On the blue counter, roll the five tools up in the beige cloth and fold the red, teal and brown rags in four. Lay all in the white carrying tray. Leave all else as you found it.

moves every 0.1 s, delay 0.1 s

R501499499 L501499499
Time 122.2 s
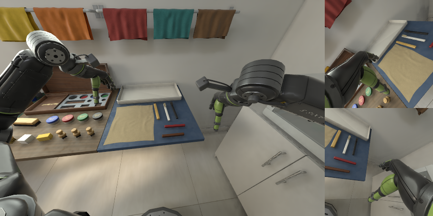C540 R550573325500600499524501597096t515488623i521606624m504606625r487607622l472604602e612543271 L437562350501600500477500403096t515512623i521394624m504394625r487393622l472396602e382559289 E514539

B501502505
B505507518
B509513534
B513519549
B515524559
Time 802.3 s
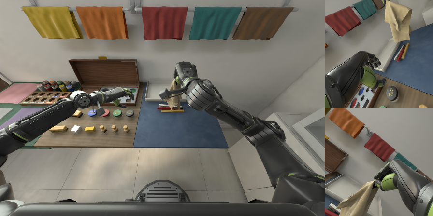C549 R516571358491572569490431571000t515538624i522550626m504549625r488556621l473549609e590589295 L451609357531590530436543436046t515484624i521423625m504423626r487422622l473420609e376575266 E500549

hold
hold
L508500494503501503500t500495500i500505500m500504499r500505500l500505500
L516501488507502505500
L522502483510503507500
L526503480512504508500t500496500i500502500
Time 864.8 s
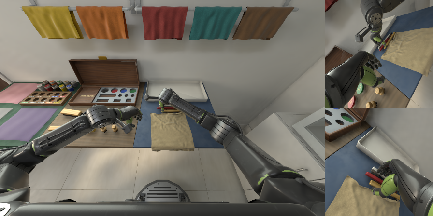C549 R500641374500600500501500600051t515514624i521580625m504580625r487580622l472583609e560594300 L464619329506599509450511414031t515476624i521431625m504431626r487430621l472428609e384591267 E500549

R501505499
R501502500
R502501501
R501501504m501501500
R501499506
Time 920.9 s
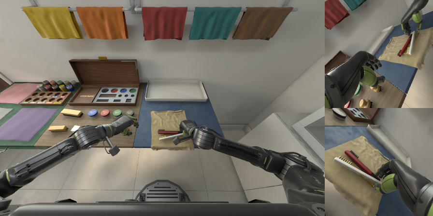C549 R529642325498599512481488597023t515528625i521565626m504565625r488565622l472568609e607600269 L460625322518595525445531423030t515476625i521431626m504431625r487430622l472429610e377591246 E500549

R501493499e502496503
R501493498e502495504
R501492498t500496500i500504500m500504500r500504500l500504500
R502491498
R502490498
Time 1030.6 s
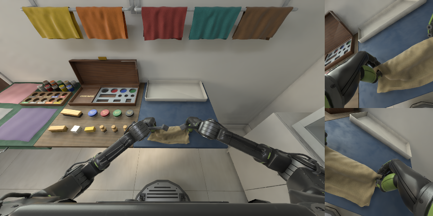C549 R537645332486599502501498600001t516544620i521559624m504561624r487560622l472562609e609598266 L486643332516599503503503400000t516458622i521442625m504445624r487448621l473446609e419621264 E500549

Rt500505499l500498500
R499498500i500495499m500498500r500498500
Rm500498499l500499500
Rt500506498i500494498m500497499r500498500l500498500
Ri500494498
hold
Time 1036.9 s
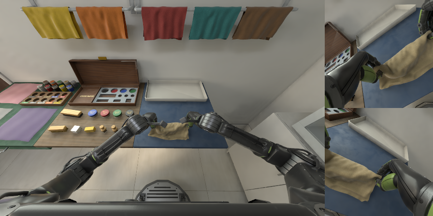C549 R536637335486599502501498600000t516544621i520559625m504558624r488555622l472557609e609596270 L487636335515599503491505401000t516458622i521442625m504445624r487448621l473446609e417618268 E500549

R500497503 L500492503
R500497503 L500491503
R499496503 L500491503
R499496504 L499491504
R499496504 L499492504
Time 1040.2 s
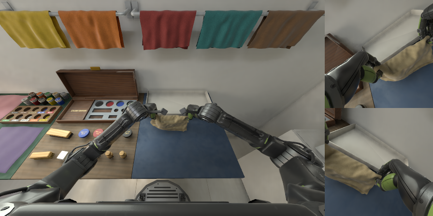C549 R537632342486599502501498600000t516544621i520559625m504558624r488555622l472557609e607595273 L488627342516599503491505401000t516458622i521442625m504445624r487448621l473446609e420613275 E500549

hold
hold
hold
hold
hold
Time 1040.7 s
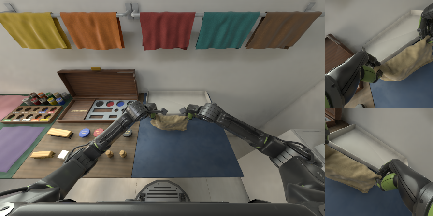C549 R537632344486599502501498600000t516544621i520559625m504558624r488555622l472557609e606595276 L488627344515599503491505401000t516458622i521442625m504445624r487448621l473446609e420613278 E500549

hold
hold
hold
hold
hold
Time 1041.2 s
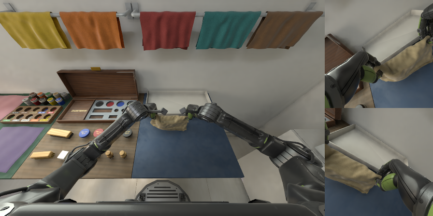C549 R537632344486599502501498600000t516544621i520559625m504558624r488555622l472557609e606595275 L488627343515599503491505401000t516458622i521442625m504445624r487448621l473446609e420613278 E500549

hold
hold
hold
hold
hold
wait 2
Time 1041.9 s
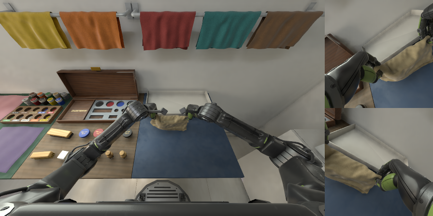C549 R537632344486599502501498600000t516544621i520559625m504558624r488555622l472557609e606595275 L488627343515599503491505401000t516458622i521442625m504445624r487448621l473446609e420613277 E500549

hold
hold
hold
hold
hold
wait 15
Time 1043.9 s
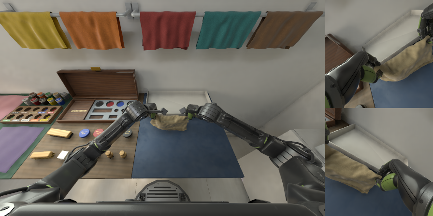C549 R537632344486599502501498600000t516544621i520559625m504558624r488555622l472557609e606595275 L488627343515599503491505401000t516458622i521442625m504445624r487448621l473446609e420613277 E500549

hold
hold
hold
hold
hold
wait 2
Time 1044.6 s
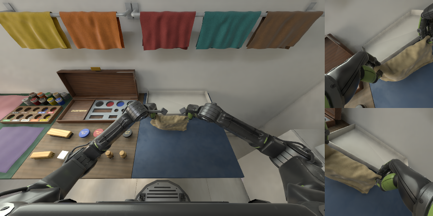C549 R537632344486599502501498600000t516544621i520559625m504558624r488555622l472557609e606595275 L488627343515599503491505401000t516458622i521442625m504445624r487448621l473446609e420613277 E500549

hold
hold
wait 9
R499496501 L499496502
R499492504 L499492504
R499489506500499500500 L499490506
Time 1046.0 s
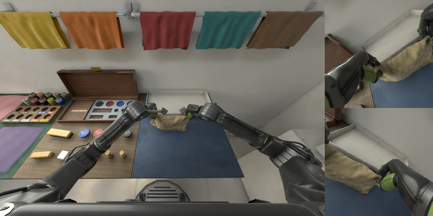C549 R536632344486599502501498600000t516544621i520559625m504558624r488555622l472557609e606595276 L488626344515599503491505401000t516458622i521442625m504445624r487448621l473446609e420613278 E500549

R499488507 L499488507500499500500
R499487508 L499488508
R499488508 L499488509
R499489509 L499490510
R499492511500499500500 L499492511
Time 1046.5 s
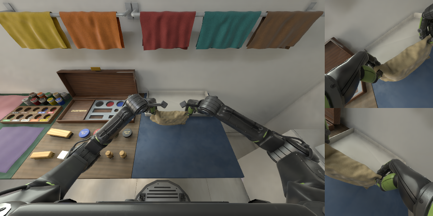C549 R536626348486599502500498600000t516544621i520559625m504558624r488555622l472557609e605593279 L487621348515599503491505400000t516458622i521442625m504445624r487448621l473446609e422610282 E500549

R499494513501499500500 L499493513501499499500
R499495515502500500500 L499495515502499499500
R498496517503500500500 L499497517504500500500
R498496520505500500500 L498497520505500500500
R499497522505500500500 L498497521505500500500
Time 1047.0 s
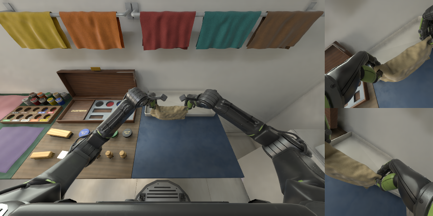C549 R536624357486599504499496600000t516544621i520559625m504558624r488555622l472557609e602592283 L487618357516599506492508401000t516458622i521442625m504445624r487448621l473446609e424608286 E500549

R499497522505500500500 L498497522505500500500
R499497521504501500500 L499498521504500500500
R499498520503500500500 L499499520503500500500
R499499519502500500500 L499499519
R499499518 L499500518
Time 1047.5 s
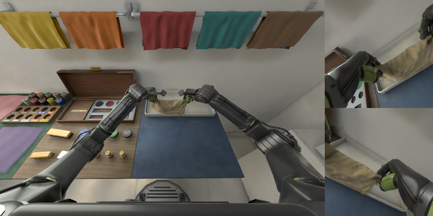C549 R536623369486598511499489599000t516544621i520559625m504558624r488555622l472557609e597592287 L487618369516598513492515401000t516458622i521442625m504445624r487448621l473446609e426605289 E500549

R499500518 L499501518
R499501518e490495510 L499501518
R499503517e490495510 L499503517
R499503517 L499503517
R499503515 L499503515
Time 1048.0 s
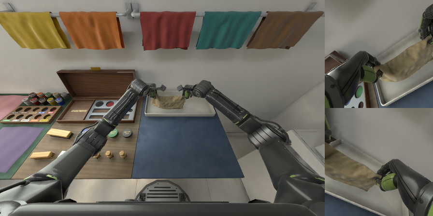C549 R535624380486598512500488599000t516544621i520559625m504558624r488555622l472557609e592590292 L486619379516598513492515401000t516458622i521442625m504445624r487448621l473446609e430602293 E500549

R499502513 L499502513
R499501510 L499502510
R500501507 L500501507
R500500503 L500499504
hold
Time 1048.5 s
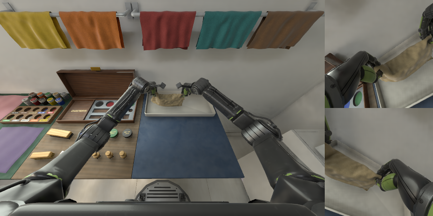C549 R535626387486598512500488599000t516544621i520559625m504558624r488555622l472557609e587589295 L486621386516598513492515401000t516458622i521442625m504445624r487448621l473446609e433599296 E500549

R499498499
hold
hold
hold
hold
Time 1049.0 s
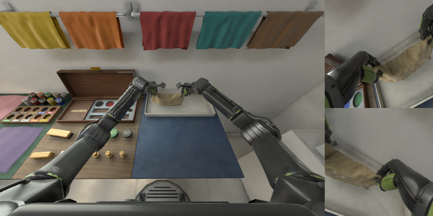C549 R535626387486598512500488599000t516544621i520559625m504558624r488555622l472557609e587589295 L486621387516598514492515401000t516458622i521442625m504445624r487448621l473446609e433599296 E500549

hold
hold
hold
hold
hold
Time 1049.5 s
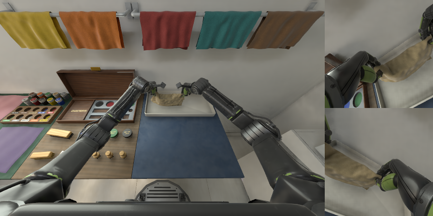C549 R535626387486598512500488599000t516544621i520559625m504558624r488555622l472557609e587589295 L486621387516598514492515401000t516458622i521442625m504445624r487448621l473446609e433599296 E500549

R500501499 L499501499
R500503500 L499504499
R499506500 L500506499
R499507499 L500507500
R500507499 L500507500
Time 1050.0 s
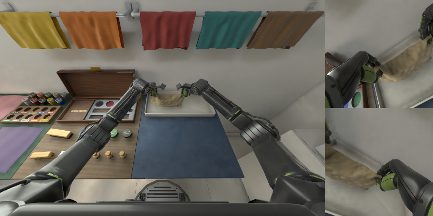C549 R535629388486598512500488599000t516544621i520559625m504558624r488555622l472557609e586590295 L486623387516598514492515401000t516458622i521442625m504445624r487448621l473446609e433600295 E500549

R500505499 L499505499
R499503498 L499504497
R499502496 L499503495
R499502494 L500502494
R500502492 L499501492
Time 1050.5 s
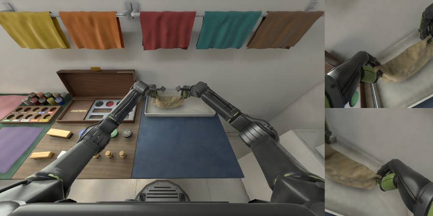C549 R535632387486598512500488599000t516544621i520559625m504558624r488555622l472557609e586591294 L486627386516598514492515401000t516458622i521442625m504445624r487448621l473446609e433601294 E500549

R500501491 L499501491
R500501492 L500501491
R500502493 L500502492
R500503493 L500502493
R499503493 L500503494
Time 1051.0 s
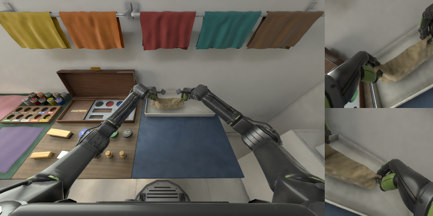C549 R535634383486598512500488599000t516544621i520559625m504558624r488555622l472557609e588593292 L486628383516598514492515401000t516458622i521442625m504445624r487448621l473446609e431604292 E500549

R499503493 L499503493
R499503493 L499503493e495501498
R500503493 L499503493
R500503493 L500503494
R500503494 L500504494
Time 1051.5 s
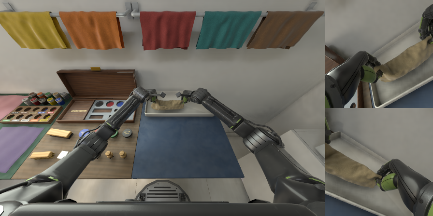C549 R535636380486598512500488599000t516544621i520559625m504558624r488555622l472557609e590595290 L486631380516598514492515401000t516458622i521442625m504445624r487448621l473446609e430605290 E500549

R499504494 L500504493
R499505493 L499505493
R499505493 L499505493
R500505493 L500505493
R500505494 L500505493
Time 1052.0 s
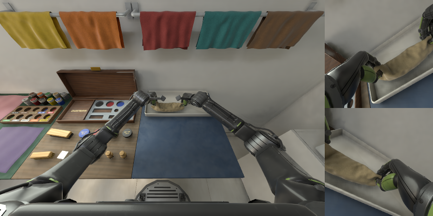C549 R535639377486598512500488599000t516544621i520559625m504558624r488555622l472557609e591597287 L486634377516598514492515401000t516458622i521442625m504445624r487448621l473446609e429607288 E500549

R500505494 L499505494
R500505495 L499504495
R500504495 L500503496
hold
R500503498 L500500499
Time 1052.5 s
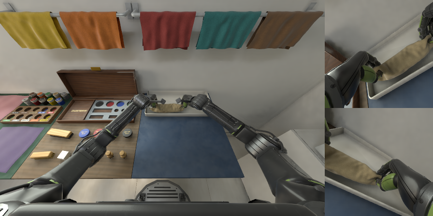C549 R535641375486598513500487599000t516545621i520559625m504558624r488555622l472557609e592598286 L486636375516598514492515401000t516458622i521442625m504445624r487448621l473446609e428609286 E500549

hold
Rt500504499i500494498m500498499
Rt500499501i500497499m500499500
Ri500496499
Rt500502500m500498500
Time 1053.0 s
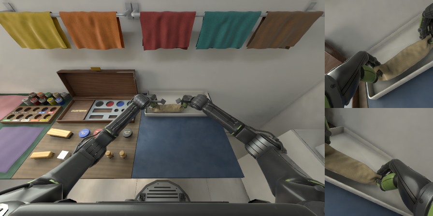C549 R535642375486598512500488599000t516544622i521559625m504558625r488555622l472557609e592598286 L486637375516598514492515401000t516458622i521442625m504445624r487448621l473446609e428609286 E500549

Rt500504499i500495499m500498499r500499500l500499500
Rt500505498i500494498m500497499
Rt500506498i500493498
Rt500508497m500496499r500499500
Ri500492498
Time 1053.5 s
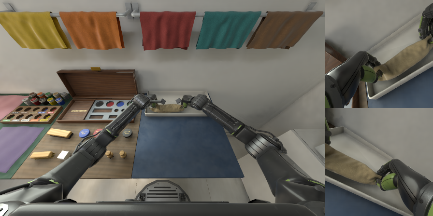C549 R535642375486598512500488599000t516544622i521558625m504558625r488554622l472556609e592598286 L486637375516598514492515401000t516458622i521442625m504445624r487448621l473446609e428609286 E500549

Rt501510496i499491497m500496498l500499500
Rr500499500
hold
hold
hold
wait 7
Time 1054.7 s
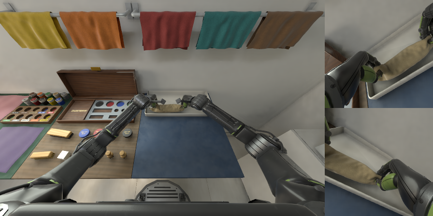C549 R535642375486598512500488599000t516544622i520558625m504557625r488553622l472555609e592598286 L486637375516598514492515401000t516458622i521442625m504445624r487448621l473446609e428609286 E500549

L499501499
R500502499 L499502499
R500503499 L499504499
R501503499 L499505499
R501504499 L499505499
L499504499
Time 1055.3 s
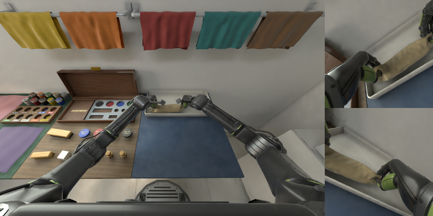C549 R535642375486598512500487599000t516544622i520558625m504557625r488553622l472555609e592598286 L486639375516598514492515401000t516458622i521442625m504445624r487448621l473446609e428610285 E500549

R501505498 L499504499
Ri500491497 L500503500
L500501500
hold
hold
